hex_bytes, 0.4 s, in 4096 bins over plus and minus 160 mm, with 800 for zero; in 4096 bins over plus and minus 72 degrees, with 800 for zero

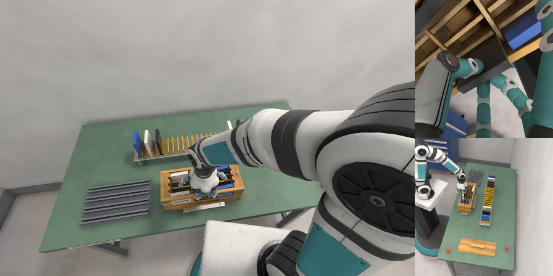R -11 683 284, 0 100 0, 16 0 -99, 13, tips 0 -15 144, 89 -29 145, 9 11 143, -9 12 142, -89 -29 145. Base. Camera 826, 0 79 62, 100 0 0

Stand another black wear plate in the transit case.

7F97E37D9800800800FFF80080E8038008008008097F38057F07EE804800800800800800800
